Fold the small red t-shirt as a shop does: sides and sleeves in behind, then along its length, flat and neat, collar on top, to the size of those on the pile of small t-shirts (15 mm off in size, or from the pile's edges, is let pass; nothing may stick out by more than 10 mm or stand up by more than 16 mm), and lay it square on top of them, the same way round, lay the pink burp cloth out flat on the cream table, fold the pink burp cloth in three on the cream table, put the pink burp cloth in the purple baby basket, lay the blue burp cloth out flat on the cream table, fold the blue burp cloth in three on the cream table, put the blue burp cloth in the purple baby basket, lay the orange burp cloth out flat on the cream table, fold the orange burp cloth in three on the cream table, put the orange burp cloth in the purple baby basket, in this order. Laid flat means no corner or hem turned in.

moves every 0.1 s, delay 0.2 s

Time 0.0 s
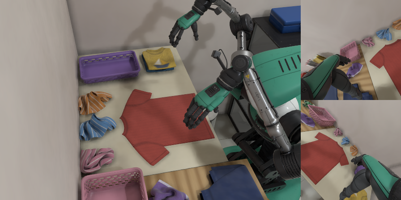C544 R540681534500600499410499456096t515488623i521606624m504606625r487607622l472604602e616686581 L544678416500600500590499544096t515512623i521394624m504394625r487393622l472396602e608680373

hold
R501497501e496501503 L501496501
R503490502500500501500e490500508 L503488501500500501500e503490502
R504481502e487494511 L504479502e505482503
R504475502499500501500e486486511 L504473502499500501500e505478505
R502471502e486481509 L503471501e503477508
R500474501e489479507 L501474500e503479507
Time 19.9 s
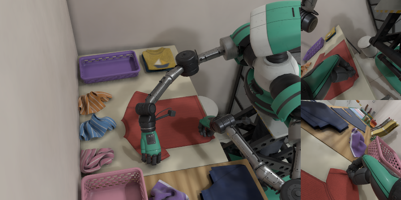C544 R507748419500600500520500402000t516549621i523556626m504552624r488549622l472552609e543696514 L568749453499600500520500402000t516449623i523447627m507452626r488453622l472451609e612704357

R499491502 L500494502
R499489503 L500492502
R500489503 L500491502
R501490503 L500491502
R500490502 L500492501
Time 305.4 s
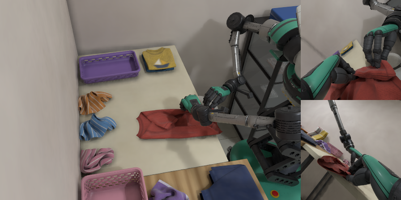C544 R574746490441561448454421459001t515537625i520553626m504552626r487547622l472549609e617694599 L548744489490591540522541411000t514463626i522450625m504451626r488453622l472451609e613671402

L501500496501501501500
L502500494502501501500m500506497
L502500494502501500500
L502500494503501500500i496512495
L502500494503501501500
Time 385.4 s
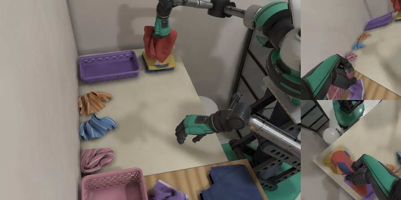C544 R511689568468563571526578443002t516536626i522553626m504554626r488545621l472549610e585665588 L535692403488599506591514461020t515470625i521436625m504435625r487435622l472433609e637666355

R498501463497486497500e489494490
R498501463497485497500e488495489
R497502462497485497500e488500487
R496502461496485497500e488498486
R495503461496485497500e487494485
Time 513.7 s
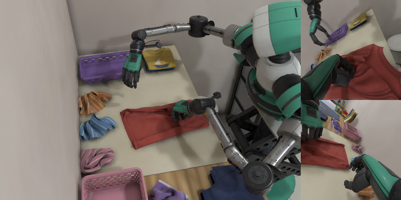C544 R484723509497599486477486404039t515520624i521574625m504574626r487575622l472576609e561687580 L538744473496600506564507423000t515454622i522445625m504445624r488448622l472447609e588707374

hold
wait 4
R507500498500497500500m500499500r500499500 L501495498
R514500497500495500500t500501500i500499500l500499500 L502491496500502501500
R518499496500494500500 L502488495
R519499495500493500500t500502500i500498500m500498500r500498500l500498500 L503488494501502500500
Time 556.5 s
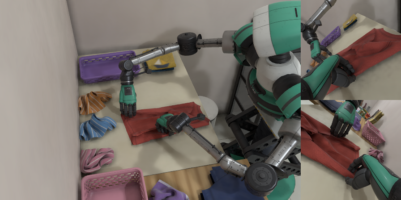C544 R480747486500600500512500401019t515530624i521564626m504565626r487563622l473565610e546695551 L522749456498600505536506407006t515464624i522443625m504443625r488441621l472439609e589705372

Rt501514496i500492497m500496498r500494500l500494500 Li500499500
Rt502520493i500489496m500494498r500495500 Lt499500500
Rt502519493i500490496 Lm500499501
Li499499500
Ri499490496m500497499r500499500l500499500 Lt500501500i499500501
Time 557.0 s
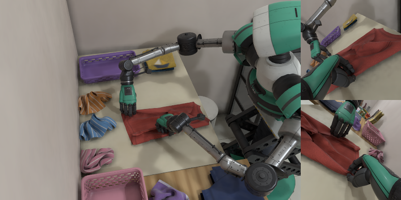C544 R480747486500600500512500401000t516542622i521556624m504557624r487555622l472557610e546695551 L522749456498600505536506407007t515464624i521442625m504442625r488441621l472439609e589705372

Rt502514494r500498500 Lm499499501
Ri499489496m500497499l500499500 L500502500
Rt502514494
Ri499488496l501499500 Lm500499501
Rt502515494 Lt500499500
Rm501497499r500499500l500499500
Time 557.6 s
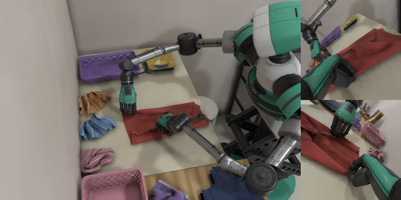C544 R480747486500600500512500401000t516543622i522557625m504555623r487553622l472556610e546695551 L522749456498600505536506407007t515465624i521443626m503442625r488441621l472439609e589705372

Li501498500
Rt502515493i498487495l500499500
Rr500499500 Lm501499501
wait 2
R500496500 Li500499500m500498501
R500492499501499500500
R500490498502498500500
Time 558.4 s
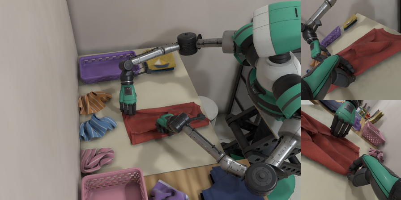C544 R480747486500600500512500401000t515543622i520557625m505555624r487552622l473554610e546695551 L522749456498600505536506407006t515464624i521443625m504443626r488441621l472439609e589705372

R501492497502498500500
R501493497502498500500e497492498
R501492496503498500500
R502493494504498500500 Lm499498500
R503493491505497501500
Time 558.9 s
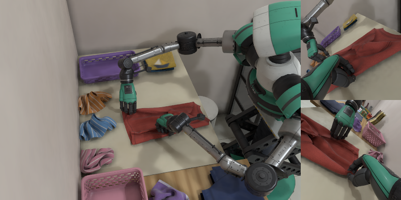C544 R481743485499600503515503401000t515543622i520557625m505555624r487551622l473554610e545692550 L522749456498600505536506407006t515464624i521442625m504442626r488441621l472439609e589705372

R503494488505497501500 Li499499500
R503495487505497501500 Lm500499501
R504498486506497501500
R504500486506497501500
R504501486506497501500
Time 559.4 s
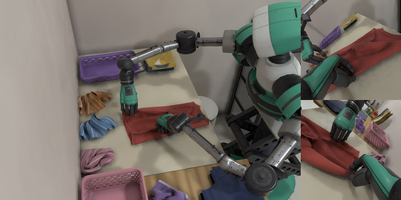C544 R482740480498599511519512403000t515543622i520557625m505555624r487551622l473554610e543689546 L522749456498600505536506407007t515464624i521442625m504442625r488441621l472439609e589705372

R503503487506498501500 Li501499501
R503503488506498501500 Lt500501500
R503504489506497501500 Lm500499501
R503504490505497502500
R503505491505498502500
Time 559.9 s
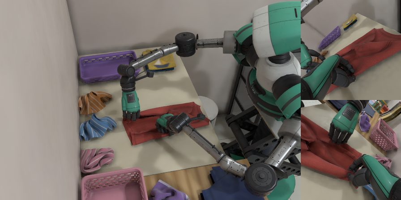C544 R484741474495597522523523406000t515543622i520557625m505555624r487551622l473554610e542687538 L522749456498600505536506407007t515464624i521442625m504442625r488441621l472439609e589705372

R502506492504499501500 Lt500499500
R502506493503499501500
R502507494503498501500
R502506495503498501500
R501504497502499500500 Li500499500
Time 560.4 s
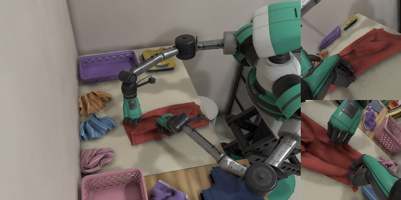C544 R485743470491595530526531409000t515543622i520557625m505555624r487551622l473554610e541687532 L522749456498600505536506407007t515464624i521442626m504442625r488441621l472439609e589705372

hold
hold
R500500501
R500500500t502514494i500488496m500497499
R500500498t502510496i500490497m500498500
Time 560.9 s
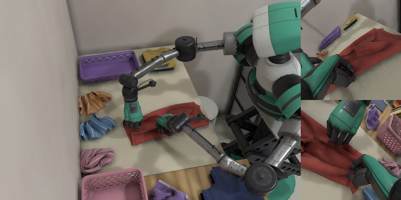C544 R486745468490594533527534410000t515543622i520557625m505555624r487551622l473554610e541688530 L522749456498600505536506407007t515464624i521442625m504442625r488441621l472439609e589705372

R501500496t502509497i500491497m500499500
R501500496t501505498i500493498r500502500l500501500
R501501496t500498500i500499499m500503500r500506500l500505500
R501501495498500499500t500491502i500504500m499506501r500507499l501506500
R501501495496500499500i500504500m499505501r500506500l500505499
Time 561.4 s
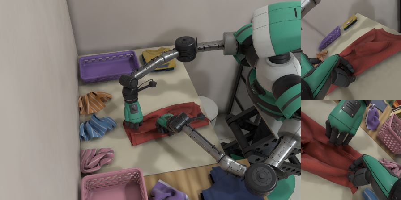C544 R486745467490594533527534410000t515542623i521556625m505555624r487552622l473554610e541688529 L522749456498600505536506407007t515464624i521442625m504442625r488441621l472439609e589705372

R500502495494499498500t500488501i500509500m500508501r500509500l500509500
R500503496493499498500t500496500i500503500m500502500r500504500l499505500 Li500500501m501499501
R501503495493499498500t500493500i500506500m500506500r500507500l500508500
R501502495493499498500t500498500i500502500m500502500r500503500l500503500
R501502495494499498500t500495500i500505500m500505500r500505500l500506500
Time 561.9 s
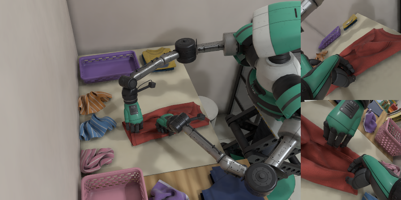C544 R486746464493597525529526408018t515531624i521563625m504563625r487563621l473565609e541690529 L522749456498600505536506407006t515464624i521442625m504442625r488441621l472439609e589705372

R501503496495499499500t500497500i500503500m500502500l500503500
R501503496496499499500t500496500i500504500m500503500r500503500l500503500 Li500499500m499499501
R501504497497499499500m500503501 Lm499499500
R501505498498500499500i500504501m500504501l500501500
R501506498i500505501m500504501 Li500499499
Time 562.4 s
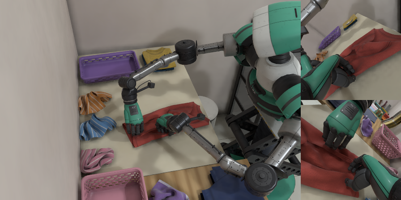C544 R487747461495599515531516406026t515526624i521566625m504567625r487569621l472571609e542692530 L522749456498600505536506407006t515464624i521443626m505442626r488441621l472439609e589705372

R500506499m500505501
R500506500i500506502m500505502
Ri500507502m500505502 Li500499500
Ri500508502m500506502
Li500499501
Ri500509502m500506502
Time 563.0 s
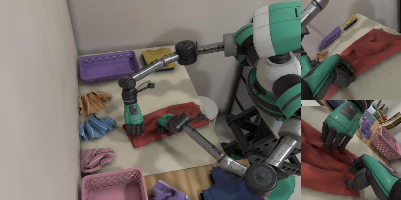C544 R487748461496599512531513406028t515524624i521566625m504568624r487569621l472572609e542693529 L522749456498600505536506407007t515464624i521442625m504442625r488441621l472439609e589705372

R500505500i500509502e500498500 Lm500499501
R500499501i500510501e499495502
R500492502t500499500i500511501m500506502r500502500l500502500
R500483500
R501477496t500497501i500501500m500502500r500504500l500503500
R504481491499500500500t500497500i500496499m500499498 Li500499501
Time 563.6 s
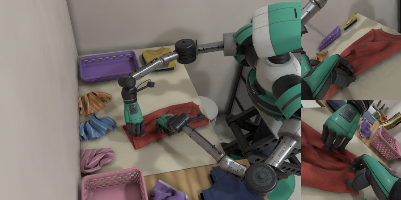C544 R487745461496599513531514406037t515524624i521577626m504574627r487570621l472573609e542691530 L522749456498600505536506407006t515464624i521442625m504442625r488441621l472439609e589706372

R505489487498499500500t500496500i500497499r500503500l500503500
R506496484497500499500
R505499484497500498500
R504501490498500499500 Li500499500
R501500496
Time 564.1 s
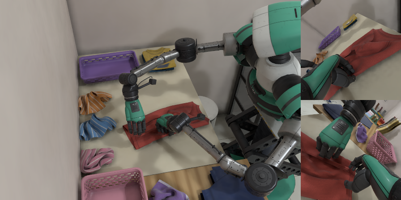C544 R490739455497599510532510406040t515519624i521575625m504574625r487575621l472576609e541689529 L522749456498600505536506407006t515464624i521443626m504442625r488441621l472439609e589705372

R500500500i500499500
Li500499500
R500501500
R500504499504500501500
R501508497508500503500
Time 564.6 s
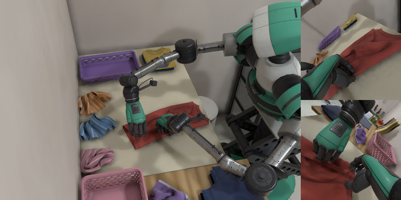C544 R491739453497600509532509406040t515519624i521574625m504574625r487575621l472576609e541689528 L522749456498600505536506407006t515464624i521443625m504442625r488441621l472439609e589706372

R501510496511500504500
R501511498511500503500
R500512503507500502500
R498511508
R497508513 Li501500500
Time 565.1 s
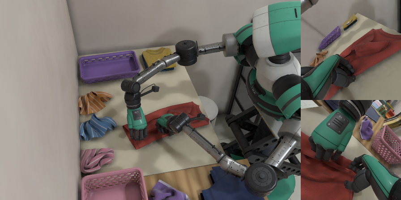C544 R491743453492597523531525408040t515519624i521574625m504574625r487575621l472576609e542688523 L522749456498600505536506407006t515464624i521442625m504442625r488441621l472439609e589706372

R497504514e499498510
R497502513
R497501513
R498504511 Li500499500
R498505509i501501500m500501501
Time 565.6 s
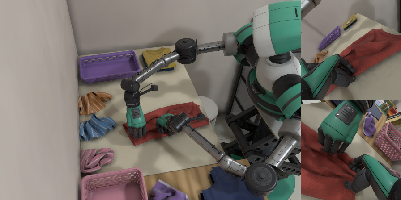C544 R489746459492597524531525408040t515519624i521574625m504574625r487575621l472576609e542688526 L522749456498600505536506407006t515464624i522443625m504442625r488441621l472439609e589705372

R499505505 Li499499500
hold
hold
R500504498i500502501
R501504495
R501504492m500502501
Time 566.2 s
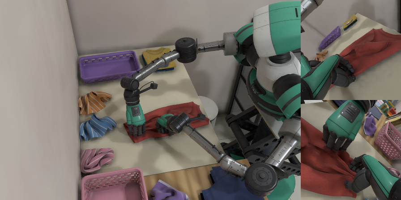C544 R489746461492597523531525408039t515519624i521573625m504574625r487575621l472576609e542689529 L522749456498600505536506407007t515464624i521442625m504442625r488441621l472439609e589705372

R502503490i500505501 Li500500501m500499500
R503503489m499504501
R503503489i500506501m499505501
R503503489i500507501 Lm500500501
R502504489i501507501 Li501499500
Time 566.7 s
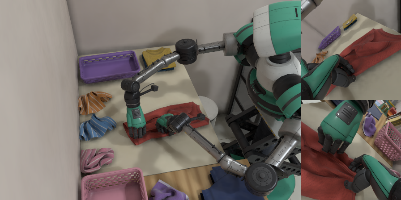C544 R489746458492597524531525408038t515519624i521571625m504572625r487575621l472576609e542689526 L522749456498600505536506407006t515464624i521443626m504442625r488441621l472439609e589705372

R502504490501500500500i501507501m500505502
R502504492i501507501
R502504495i501508500
R501504498 Li500499500
hold
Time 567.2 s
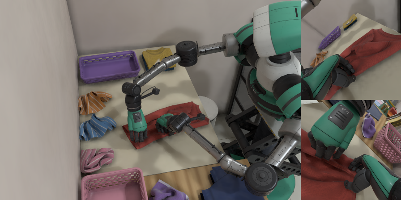C544 R491746453492597524531525408039t515519624i521573625m504574625r487575621l472576609e542689522 L522749456498600505536506407006t515464624i521443626m504443625r488441621l472439609e589705372

Ri500506501m500505501
hold
Lm500499500
R500503500
R500492500i500505501
R500481502m501503501
R499477508497501499500i500501500m501500500 Li499499500
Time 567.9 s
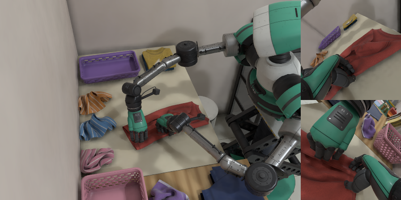C544 R491746453492597524531525408042t515519624i521576626m504576626r487575621l472576609e542689522 L522749456498600505536506407006t515464624i521443625m504442625r488441621l472439609e589705372

R500479516494503498500i500496499m500497499
R502483527491505498500i500495499m499496499e499498542
R504485537490505498500
R507487546489505497500i500498500m500499500
R510489549489506497500
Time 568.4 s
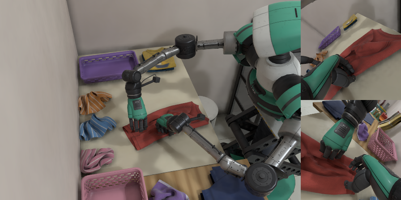C544 R491736461495599515527516405041t515519624i521576625m504575625r487575621l472576609e541687533 L522749456498600505536506407006t515464624i520442625m504442625r488441621l472439609e589705372

R514491546490508497500 Li501500501
R518493540491509498500e525503553
R522495535493510499500e529500551
R526496532494512499500e533498548
R530497529495511499500 Li500499500
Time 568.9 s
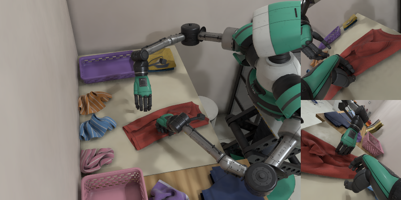C544 R499731483499600497514497401041t515519624i521574625m504575625r487575621l472576609e550690564 L522749456498600505536506407006t515464624i521443626m504442625r488441621l472439609e589705372

R531497526495510499500
R531499523495510499500 Lm500499501
R530499520496509500500
R530499517496508500500 Li500499500
R528499514496507499500
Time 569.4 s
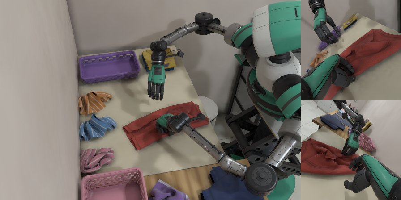C544 R514729497498599487494487401040t515519624i521574625m504575625r487575621l472576609e569688587 L522749456498600505536506407006t515464624i521443625m504442625r488441621l472439609e589705372

R518500508498504499500
R507501503
hold
R499500500
hold
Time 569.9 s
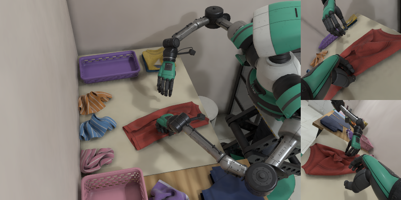C544 R524729502497598483486483403040t515519624i521574625m504575625r487575621l472576609e583683596 L522749456498600505536506407006t515464624i521442625m504442625r488441621l472439609e589705372

hold
R503500496498497500500t500502500i500499500m500499500
R506501492496493500500t501507499i500496499m500498499r500499500l500499500
R508502490495491500500t500501500i500499500m500499500
R508504489494490500500t500504500i500497500m500498500r500498500l500498500
R509505488493489500500t500500501i500501500m500500501 Li500499501
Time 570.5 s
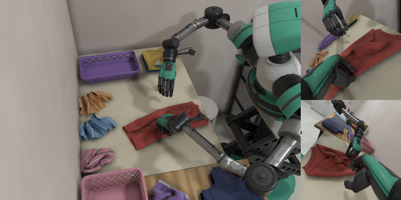C544 R525729500498598480491480402037t515521624i521573625m504574625r487575621l472576609e582684596 L522749456498600505536506407006t515464624i521443625m504443625r488441621l472439609e589705372

R510506486493488500500t500505500i500498500m500499500r500498500
R512508484493487500500t500499500i500500501m500499500l500499500
R512509483494488499500
R513510482495489499500
R514512481497491500500i500500499e488508491 Li500498500
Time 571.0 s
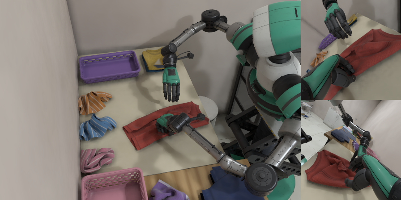C544 R531732493503595469511469406032t515525624i521571625m504572625r487572621l472574609e578688593 L522749456498600505536506407006t515464624i521443626m504442625r488441621l472439609e589705372

R511514484498492499500e489507492
R507514489498493499500
R503516494
R502516497
R501510499
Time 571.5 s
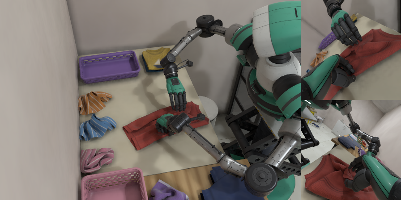C544 R537738485511593465526463411034t515523624i521571625m504572625r487572621l472574609e573693589 L522749456498600505536506407006t515464624i521442625m504442625r488441621l472439609e589705372

hold
hold
Li500499500
R499500500i500499500m500499500l500499500
R498501499t500504499r500495500l500495500 Lm500498500
R498501498t500501500m500499500r500499500l500499500
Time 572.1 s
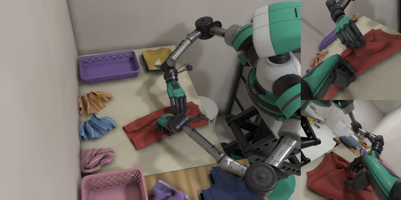C544 R538743484511593464526463411034t515523624i521571625m504572625r487572621l472574609e572694588 L522749456498600505536506407006t515464624i521442625m504442625r488441621l472439609e589705372

R498501498t500503500r500496500l500496500
R498501498t500506499i500498500m500498499r500497500 Lm500499501
Rt500499500i500501500m500499500r500499500l500499500
R499501498t500504500i500498500m500498500r500498500l500498500
R499501498t501509498i500495499m500497499r500498500 Lm500499501
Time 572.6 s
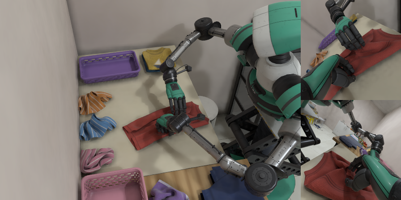C544 R537743483511593464527463411027t515528624i521570625m504570625r487567621l472569609e571695587 L522749456498600505536506407007t515464624i521442625m504442625r488441621l472439609e589705372

R499501497t501517495i500491498m500495498
R500501497t501517495i500490498m500494499r500497500l501497500 Lt500501500
R500501497m500495499 Lm500499501
R500501497i500495499r500497500l500497500 Li500500501
R500501497t501504499i500496499m500496500r500497500l500496500
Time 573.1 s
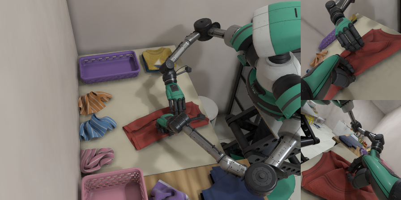C544 R537744482511593464526463411003t516544619i521560623m504564624r487564621l472566609e571696586 L522749456498600505536506407007t515464624i521442625m504442625r488441621l472439609e589705372

R500501498t501506498i499495499m500496500r500497500 Lt500499500
R500502499i499494499r500497500l500497500
R499501501t501507497m500497499r500497500l500498500 Li501499500
R499500502t501508497i500493498m500497499l500498500
R499499502i500492498r500498500l500498500
